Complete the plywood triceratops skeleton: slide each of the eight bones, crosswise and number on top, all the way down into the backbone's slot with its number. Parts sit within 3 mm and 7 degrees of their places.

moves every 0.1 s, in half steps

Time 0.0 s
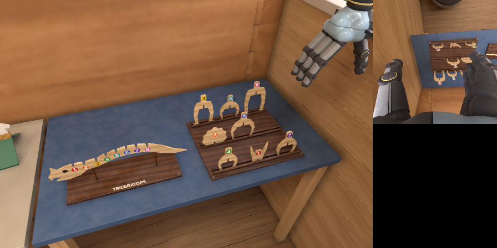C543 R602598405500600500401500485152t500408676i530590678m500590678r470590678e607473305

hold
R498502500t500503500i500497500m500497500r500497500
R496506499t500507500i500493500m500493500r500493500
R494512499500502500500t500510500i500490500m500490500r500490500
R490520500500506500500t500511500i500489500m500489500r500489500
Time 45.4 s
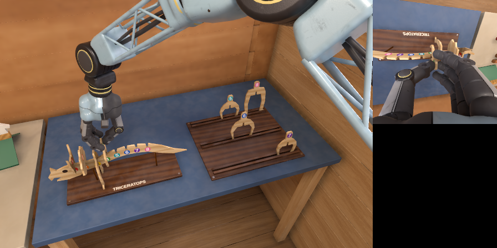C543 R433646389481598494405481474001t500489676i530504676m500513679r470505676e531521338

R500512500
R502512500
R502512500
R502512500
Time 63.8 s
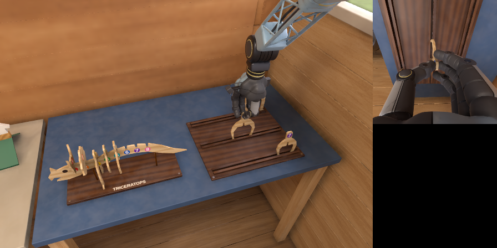C543 R557662436498600505473494596001t500492675i530505676m500515679r470505676e570514349

R498464502500498500500m500487495
R484436498500494500500
R467416491500486500500
R442416481502476502500
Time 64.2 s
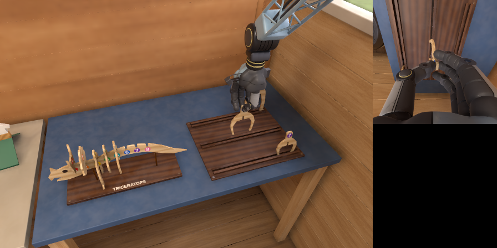C543 R553651436498600506469494595001t500491675i530505676m500515679r470505676e570508344

R421430472502468502500
R410450466502462502500
R404462463500460502500
R407474462499460504500
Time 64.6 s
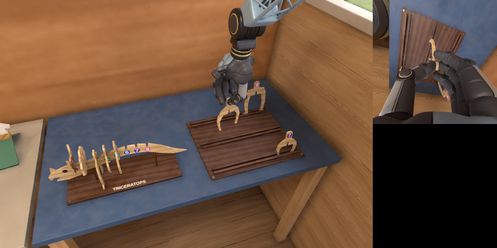C543 R539640430495600506449492586001t500491675i530505676m500515679r470505676e567500337

R407480462501460504500
R407484462501460504500
R405486461501460504500
R405492461501460504500
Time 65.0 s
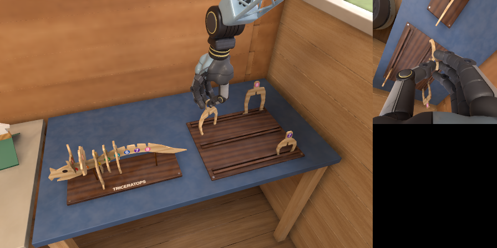C543 R517636421490599505425490565001t500491675i530505676m500515679r470505676e564498335

R407494462501460504500
R407494460501460504500t500508497i500499500m500486495
R407494462501462504500
R407494462501460504500
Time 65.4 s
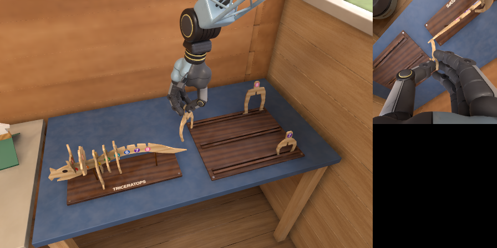C543 R500635414487599503411487544001t500491675i530505676m500515679r470505676e560499334

R405494461501460504500
R405492459501460504500
R407492460502460502500
R407494462501460504500
